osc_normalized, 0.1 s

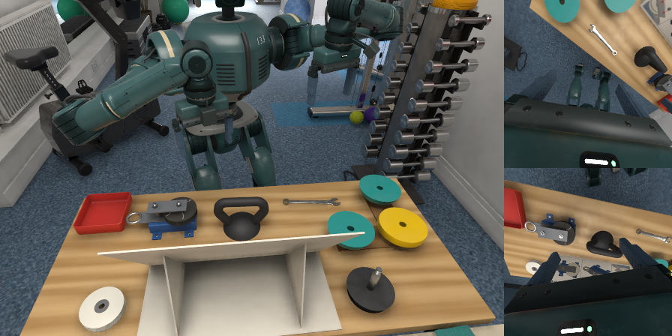R 351 -224 234, 0 0 -100, 0 100 0, 110. L 404 103 311, 0 0 -100, 0 -100 0, 110. Base. Camera 935 -423 655, -68 38 -63, 49 87 0

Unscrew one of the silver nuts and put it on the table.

[0.000, -0.011, -0.006, 0.000, 0.000, -0.076, -1.00, 0.000, 0.000, 0.000, 0.000, 0.000, 0.000, -1.00, 0.000, 0.000, 0.000]
